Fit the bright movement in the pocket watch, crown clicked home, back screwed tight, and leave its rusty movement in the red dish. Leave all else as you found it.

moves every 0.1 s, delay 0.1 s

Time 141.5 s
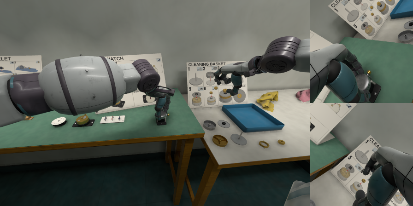C532 R587566393506595530463474589028t524525633i525592635m509554593e669509267 L510590372500600502448502415044t522476653i529411654m507411655e405533279

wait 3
Lt499492499i500505499m500504499
Lt500499500i500501500m500501500
Lt500501500i500499500m500499500
hold
Lt500501500i500499500m500499500
Lm500499500
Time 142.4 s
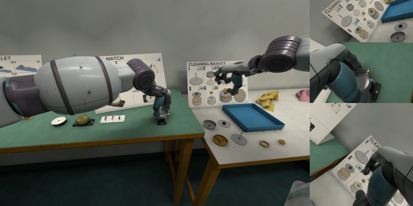C532 R587565393506595530463474589028t524525633i525592635m509554593e669509267 L510590373501600502444502417048t523478653i529409655m507409655e404534278

Lt500505500i500496500m500495500
Lt499506500i500493500m500493500
Lt499504500
Lt499500500i501497500m499498499
L501497500500500502500
L502491499500500506500
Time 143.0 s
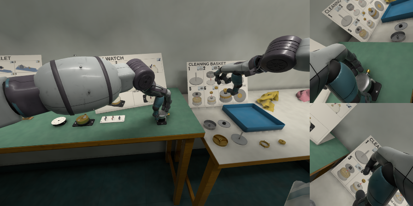C532 R587565393506595530463474589028t524525633i525592635m509554593e669509267 L509590373501600502444502417059t522482653i530402655m506402655e405533279

L501487497501500509500
L499487494503500512500
L495491492504499513500
L493495490504499512500
L493500491503500509500e502482497
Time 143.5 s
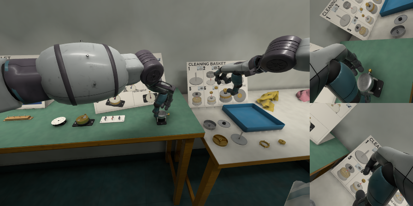C532 R587565393506595530463474589028t524525633i525592635m509554593e669509267 L507585370482598506446495416058t521481653i530402655m506403654e408521279

L495504495
L499505495500498501500
L503505490499494500500i500501500
L504504486499491501500
L502504484499491501500i500504500
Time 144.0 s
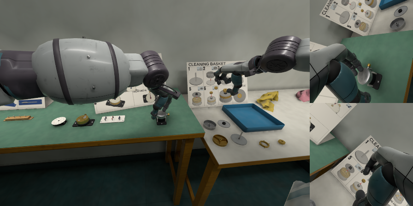C532 R587566393506595530463474589028t524525633i525592635m509554593e669509267 L507585366477597507450495413059t521481653i529400655m506403654e409518279

L498504485499491501500
L493504488498490501500i501505500e500492498
L489504492498490501500
L488504497498490501500i501504500
L489505501499490500500
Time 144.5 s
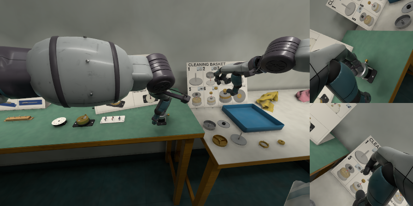C532 R587566393506595530463474589028t524525633i525592635m509554593e669510267 L504586360475597503466495406058t521481653i530403655m506403654e408516278

L490505506499490500500i500502500
L493504510498490501500
L498504513498490501500i499498500
L504504514499490501500
L509504513499490501500i500493501e519512514
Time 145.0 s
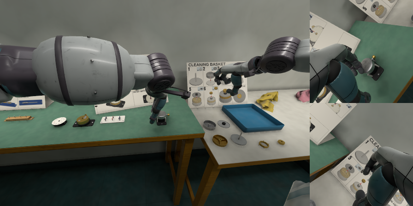C532 R587566393506595530463474589028t524525633i525592635m509554593e669510267 L501586364476597498484494402054t521481653i529411653m506403654e412516280

L513503511499491501500i501490501e520522516
L517504508499491500500i501490501e520526516
L519504503500491500500i501489501e520521514
L518504497500490500500e519511511
L516505493499490500500i502492501
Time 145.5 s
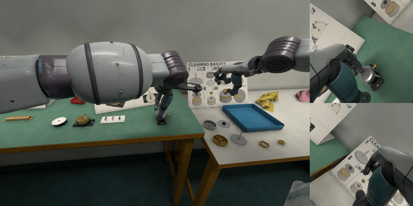C532 R587566393506595530463474589028t524525633i525592635m509554593e669510267 L509586367476597494501494400058t521481653i529403654m506403654e422525287

L514504490499491500500
L510504487498491500500i503497501
L505505486498491500500
L500505487498491500500i502503501
L494505489498491500500i501506500
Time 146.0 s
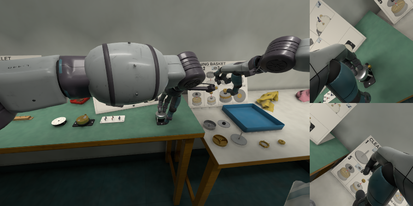C532 R587566393506595530463474589028t524525633i525592635m509554593e669509267 L513585361478597491519495402062t521481653i531394655m506403654e426524289

L490506493497490500500i499508500
L487506498497490501500i498507500
L488506503497490501500i498504500e503499501
L490505508497490500500
L493505512498490500500
